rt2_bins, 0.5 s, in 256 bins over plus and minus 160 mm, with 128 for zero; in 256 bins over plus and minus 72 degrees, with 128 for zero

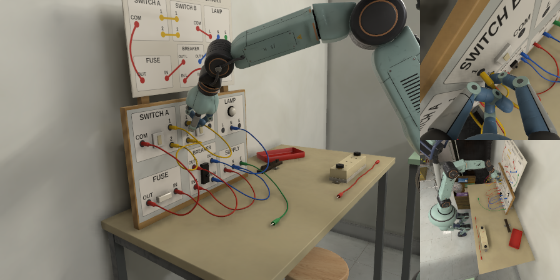R 608 110 258, 64 -18 -75, -77 -18 -61, 11, tips 0 28 100, 6 5 142, -5 3 141. Base. Camera -84 804 425, 65 -73 -21, -75 -66 -6

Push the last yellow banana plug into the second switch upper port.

0 128 128 128 128 128 128 209 128 128 128 145 136 138 110 136 139 128 128 128
